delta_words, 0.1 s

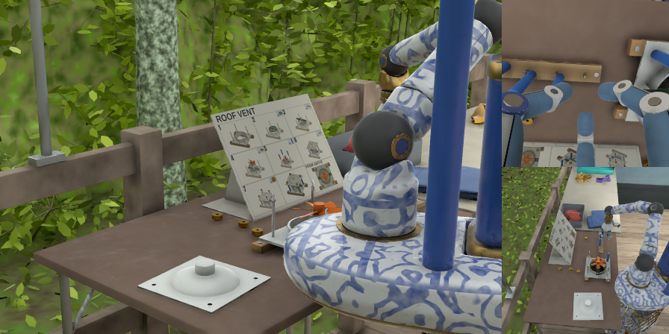R 345 490 1761, 0 100 -2, -93 0 -38, 31, tips 0 -24 147, 20 12 146, -20 12 147. Base. Camera 665, 0 27 96, 100 0 0

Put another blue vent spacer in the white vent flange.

R right 29 down 6 away 44 tipaway 1 close 1t500501500i500500500m500500500 B500500500
